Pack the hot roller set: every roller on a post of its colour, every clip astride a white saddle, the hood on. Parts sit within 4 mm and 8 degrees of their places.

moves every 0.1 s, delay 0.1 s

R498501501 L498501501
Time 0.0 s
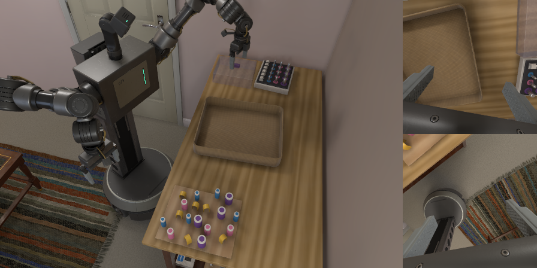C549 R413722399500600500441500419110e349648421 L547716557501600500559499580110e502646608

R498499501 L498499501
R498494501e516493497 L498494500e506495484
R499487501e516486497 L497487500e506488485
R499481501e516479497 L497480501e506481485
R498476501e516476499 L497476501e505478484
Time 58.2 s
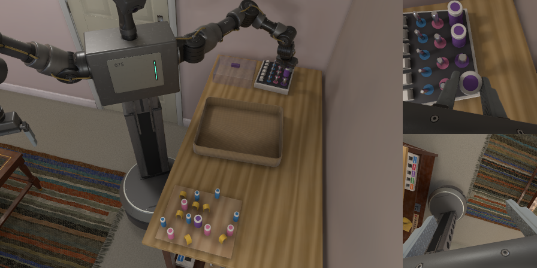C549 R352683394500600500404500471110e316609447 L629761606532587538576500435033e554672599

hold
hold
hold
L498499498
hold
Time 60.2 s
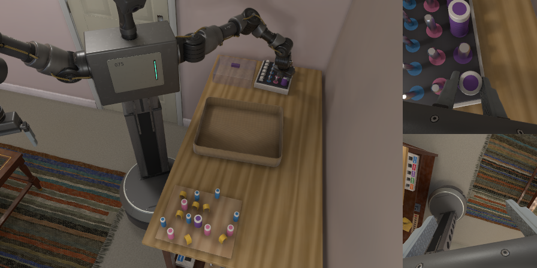C549 R352683394500600500404500471110e316609447 L629777605533586538576500435033e557681596

hold
L498501500500500501510
hold
hold
hold
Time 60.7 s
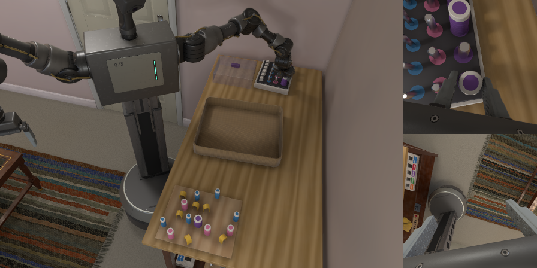C549 R352683394500600500404500471110e316609447 L629777605532587538576500435043e557681596

L499498500
L498492500
L498485500
L497478499
L498475497500501500500
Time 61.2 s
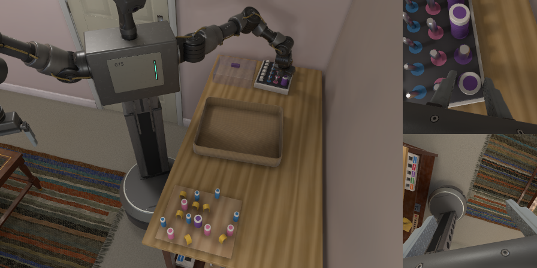C549 R352683394500600500404500471110e316609447 L629773605532587538576500435043e557679596

L498480488500505500500
L497488476500509499500
L496494460501513499500e503500498
L495497447501517499500
L494499440501519499500
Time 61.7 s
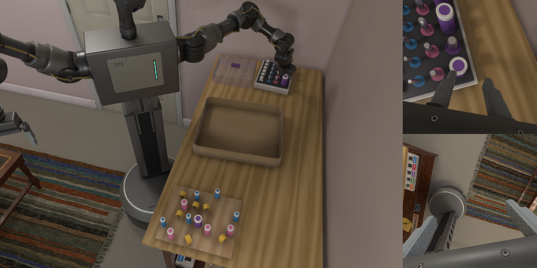C549 R352683394500600500404500471110e316609447 L628766594538586534566500425043e555674598

L493499439501520499500
L493500438500520499500e511502488
L492500438500520499500e513505487
L491500439500520499500e513506486
L491500437500521499500e514505483
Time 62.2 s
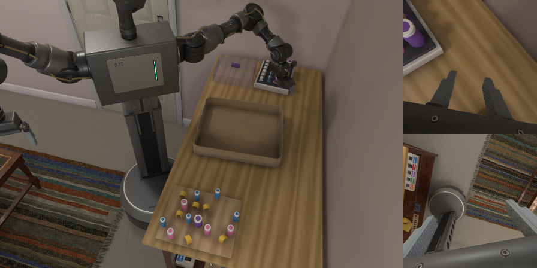C549 R352683394500600500404500471110e316609447 L625766563549585520537500407043e559674594

L490499438500521499500e515504482
L488499438500520499500e515505480
L485500439500520498500
L484500440499520498500
L482500440500520499500
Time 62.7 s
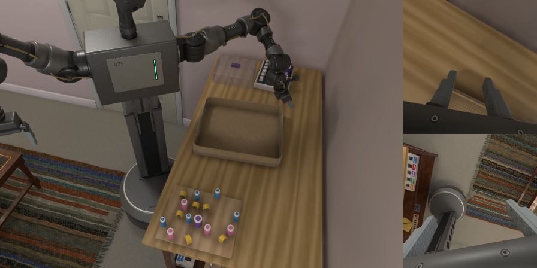C549 R352683394500600500404500471110e316609447 L620766532555583501502500400043e567676585

L482499441500520499500e516506476
L479499439500520499500e516507474
Re505498501 L477499441499520499500e513507475
L475498442499520499500
L472501444499521499500
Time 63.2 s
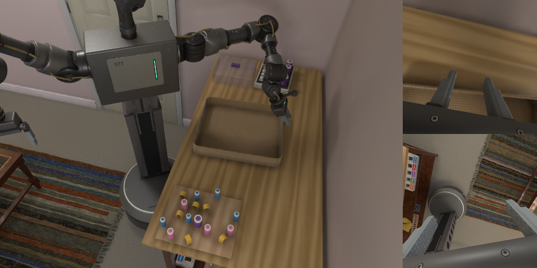C549 R352683394500600500404500471110e316608447 L611766502554582482468500405043e575678572

L470498443499520499500
L467499445499520499500
L465499447499520499500
L463500449499520499500
L460499450499521499500
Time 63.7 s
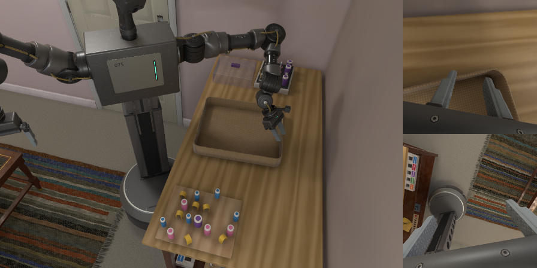C549 R352683394500600500404500471110e317609447 L596766475546581463437500422043e581680556

L458499452499521499500
L456499455499520499500
L455499457498520500500
L454499459498520500500e503503463
L453500463498520500500
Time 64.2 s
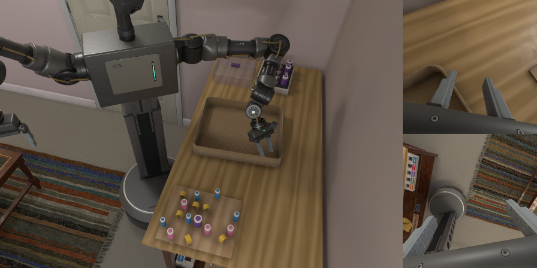C549 R351683393500600500404500471110e317609447 L574765450531580448414500449043e584682539

L452499464498520500500
L449500464499521500500
L447499464499521500500
L445499466498520500500e493504456
L444499468498520500500e491505456
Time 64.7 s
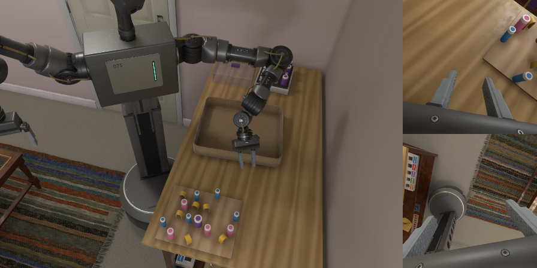C549 R352683393500600500404500471110e317608448 L550765432511579439402500482043e584685519

L444499470498520500500e490507457
L444500472498520500500e489506457
L444500473498520500500e485506456
L443499473499521500500
L442499473499521501500
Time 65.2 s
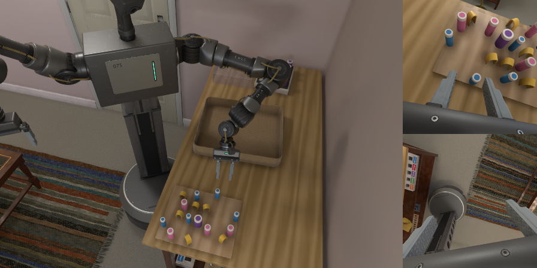C549 R352683394500600500404500471110e317608448 L522766416490577437401500516043e579687498

L443499474498520501500
L442501476498520501500
L443505478499520501500e473506458
L446511480499520500500
L454517483499518500500
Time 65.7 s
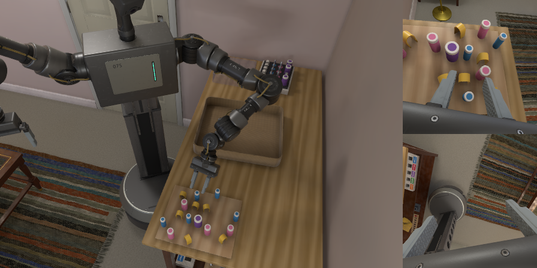C549 R352683393500600500404500471110e317608448 L494767404467575443413500550043e568691477

L465521488499514501500
L480519493499510501500
L492515499499506501500
L498508501499503500500
hold
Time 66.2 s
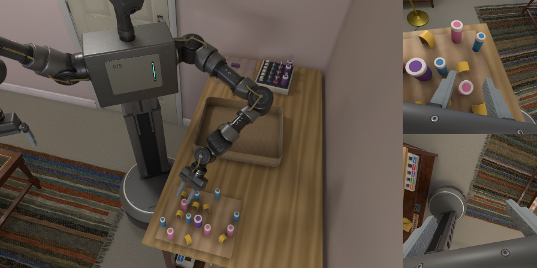C549 R352683393500600500404500471110e317608448 L481775399456574450425500566043e559697468

hold
hold
hold
hold
L501500502
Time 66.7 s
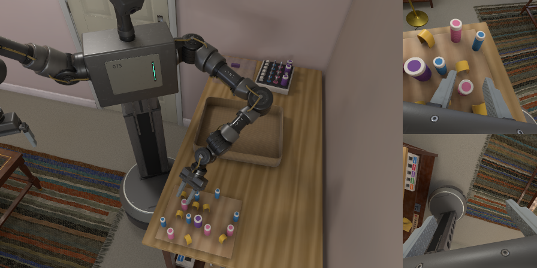C549 R352683393500600500404500471110e317608448 L481776399456574450425500566043e559698468

L501500503
hold
hold
hold
L500505500500500500495
L500511501
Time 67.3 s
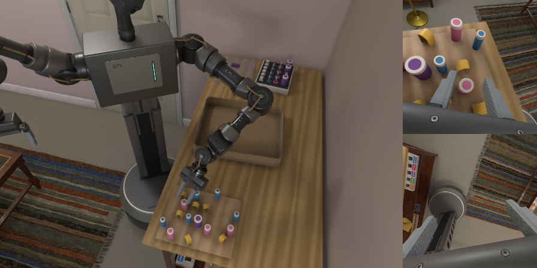C549 R352683393500600500404500471110e317608448 L481776399456574450425500566043e559698468

L500518501
L500522501
L500520501
L499514501
L499506501
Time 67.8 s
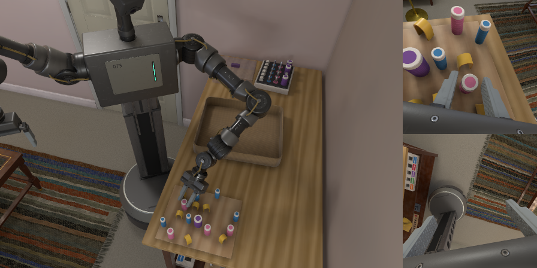C549 R352683393500600500404500471110e317608448 L482784399456574450425500566038e558703468

hold
hold
L499500501500500500483
hold
hold
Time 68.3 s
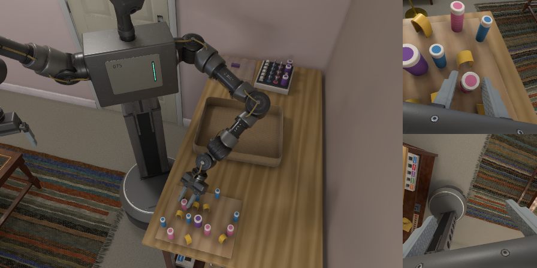C549 R352683393500600500404500471110e317608448 L482785399456574450425500566033e557705468

hold
L499499501
L500493501500498500493
L502484501500495500504
L508471503500491500500e509482503
L514460506500488500500e513475506
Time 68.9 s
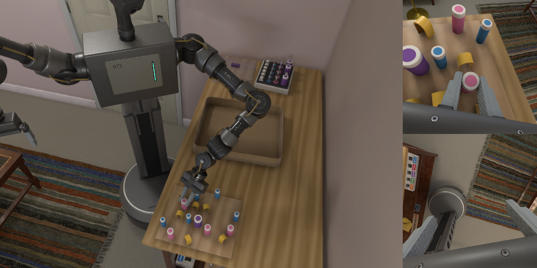C549 R352683393500600500404500471110e317608448 L482783399457574448423500564025e558703469

L524456510500485500500e518471512
L533458514500484500500e521470518
L542466518500483500500
L548473521500483500500
L552484524500482500500
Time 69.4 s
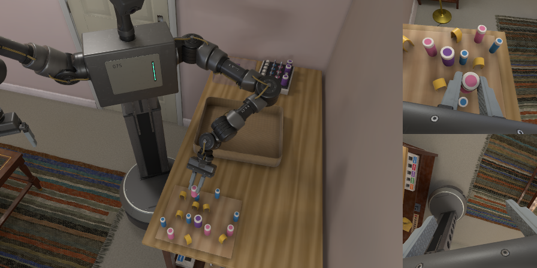C549 R352683393500600500404500471110e317608448 L495763404471574439410500543025e568690477

L554491526500483500500
L555497527500483500500e520493543
L556499527500482499500
L556500528500482499500
L555501529500482500500
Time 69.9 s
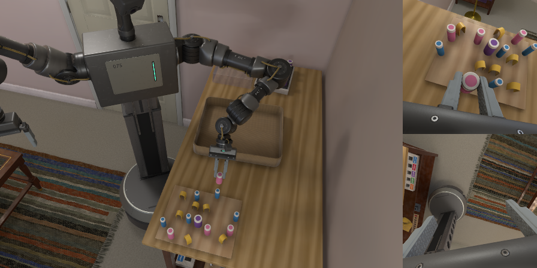C549 R352683393500600500404500471110e317608448 L523758417491574433401500513025e579685498

L554500530500483500500
L555500531500482500500
L555500533500482500500
L553501534500482500500
L552500535501482499500
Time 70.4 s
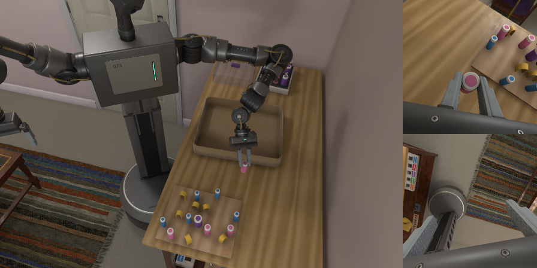C549 R352683393500600500404500471110e317608448 L550758431511574434402499483025e584684523

L551500535501482499500
L551500537500482499500
L550500539500482500500
L548500541500482500500
L547500543500482500500
